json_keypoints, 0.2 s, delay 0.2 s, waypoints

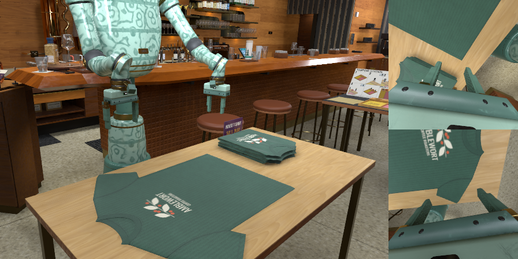R 363 -307 284, 0 0 -100, 0 -100 0, 110. L 436 169 259, -1 0 -100, -99 -15 1, 55. Base. Camera 1234 -977 597, -60 74 -30, 77 63 3
{"right": {"points": [362.6, -306.8, 403.8, 362.6, -241.8, 283.9, 362.6, -371.8, 283.8]}, "left": {"points": [437.1, 168.7, 379.1, 398.9, 162.9, 259.4, 473.2, 174.5, 258.7]}, "base": [0.0, 0.0, 0.000]}

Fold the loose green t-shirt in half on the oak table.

{"right": {"points": [362.2, -306.7, 404.2, 362.2, -241.7, 284.2, 362.2, -371.7, 284.2]}, "left": {"points": [453.6, 188.8, 380.0, 415.9, 192.7, 260.1, 490.6, 184.6, 259.9]}}
